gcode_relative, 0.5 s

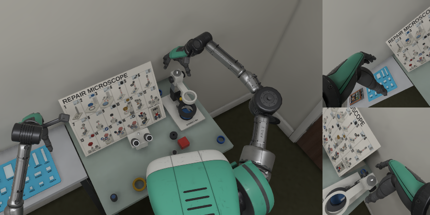R 653 -300 229, -9 -3 -100, 85 52 -9, 96, tips 15 -12 123, 24 103 125, 7 106 125, -10 40 66, -21 39 60. L 540 296 341, 0 0 -100, -100 0 0, 96, tips 15 12 123, 21 -106 124, 4 -106 125, -13 -107 122, -28 -104 102. Base. Camera -44 184 1229, 47 -27 -84, -48 -88 2

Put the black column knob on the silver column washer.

T1 G91 G1 X-7.5 Y4.1 Z5.2 A0.0 B0.0 C0.9 S83.9
T1 M100 (thumb) -0.1 10.0 1.9
T1 M100 (index) -0.7 -6.9 1.7
T1 M100 (middle) -0.3 -9.4 -0.5
